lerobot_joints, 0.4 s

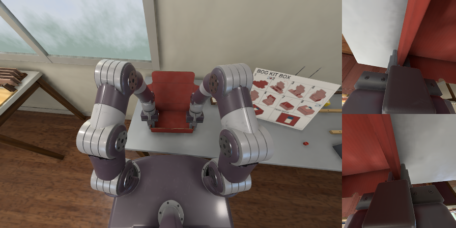R joints -9 19 35 102 4 37 7, 347 -134 37, -24 0 -97, -2 -100 0, 12. L joints -11 27 23 107 4 36 6, 355 121 38, -23 1 -97, -3 -100 0, 12. Torso joints 701. Base. Head 0 57. Camera 12 0 714, 54 0 -84, 0 -100 0
{"right_j1.pos": -9.2, "right_j2.pos": 19.4, "right_j3.pos": 34.8, "right_j4.pos": 102.1, "right_j5.pos": 3.7, "right_j6.pos": 37.1, "right_j7.pos": 7.3, "right_grip.pos": 13, "left_j1.pos": -11.3, "left_j2.pos": 26.6, "left_j3.pos": 23.5, "left_j4.pos": 106.8, "left_j5.pos": 3.6, "left_j6.pos": 36.4, "left_j7.pos": 6.5, "left_grip.pos": 13, "t1.pos": 701.1, "forward.pos": 0.0, "left.pos": 0.0, "turn_left.pos": 0.0, "pan.pos": 0.1, "tilt.pos": 57.0}

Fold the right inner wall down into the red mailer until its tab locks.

{"right_j1.pos": -8.1, "right_j2.pos": 27.1, "right_j3.pos": 30.9, "right_j4.pos": 94.6, "right_j5.pos": 4.5, "right_j6.pos": 49.8, "right_j7.pos": 6.5, "right_grip.pos": 29, "left_j1.pos": -11.5, "left_j2.pos": 27.9, "left_j3.pos": 23.8, "left_j4.pos": 106.4, "left_j5.pos": 4.3, "left_j6.pos": 36.9, "left_j7.pos": 6.4, "left_grip.pos": 0, "t1.pos": 699.8, "forward.pos": -0.4, "left.pos": 0.1, "turn_left.pos": 0.0, "pan.pos": 0.1, "tilt.pos": 57.0}
